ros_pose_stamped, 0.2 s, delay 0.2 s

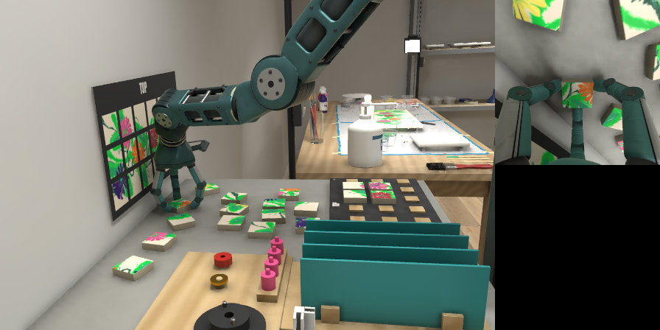R 562 -233 17, 0 0 -100, -44 90 0, 52, tips 0 -36 152, 31 18 152, -27 15 151. Base. Camera 208 659 366, 19 -94 -27, -98 -19 -5
pose: {position: {x: 0.5617, y: -0.2333, z: 0.0174}, orientation: {x: 0.227, y: -0.974, z: 0.001, w: 0.000}}
gripper: {position: 0.0518}
thumb: {thumb_x: 0.0000, thumb_y: -0.0360, thumb_z: 0.1524}
index: {index_x: 0.0309, index_y: 0.0178, index_z: 0.1522}
middle: {middle_x: -0.0268, middle_y: 0.0155, middle_z: 0.1515}
base: {forward: 0.0000, left: 0.0000, turn_left: 0.000}

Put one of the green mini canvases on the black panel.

pose: {position: {x: 0.5578, y: -0.2335, z: 0.0340}, orientation: {x: 0.223, y: -0.975, z: 0.001, w: 0.000}}
gripper: {position: 0.0351}
thumb: {thumb_x: 0.0000, thumb_y: -0.0235, thumb_z: 0.1484}
index: {index_x: 0.0147, index_y: 0.0083, index_z: 0.1463}
middle: {middle_x: -0.0161, middle_y: 0.0095, middle_z: 0.1476}
base: {forward: -0.0002, left: 0.0000, turn_left: 0.000}
